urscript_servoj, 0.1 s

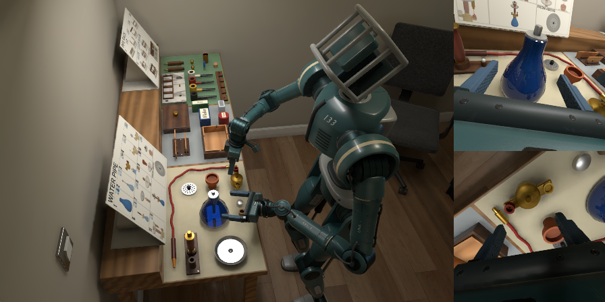R joints 32 34 -49 115 42 -103 73, 399 -154 108, 13 1 -99, 30 95 5, 86. L joints 0 30 -48 111 -49 -30 -108, 441 56 110, 90 -39 -21, -40 -92 1, 102. Torso joints 481. Base. Camera 563 926 1291, -9 -70 -71, -99 13 0
servoj([0.5583, 0.5987, -0.8484, 2.0140, 0.7378, -1.7908, 1.2792]) # right
rq_move(56) # right
servoj([0.0036, 0.5152, -0.8455, 1.9444, -0.8509, -0.5234, -1.8903]) # left
rq_move(18) # left
set_torso([0.481])
set_base([0.000, 0.000, 0.0000])

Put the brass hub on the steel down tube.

servoj([0.4801, 0.5102, -0.7737, 1.9635, 0.6777, -1.8576, 1.6307]) # right
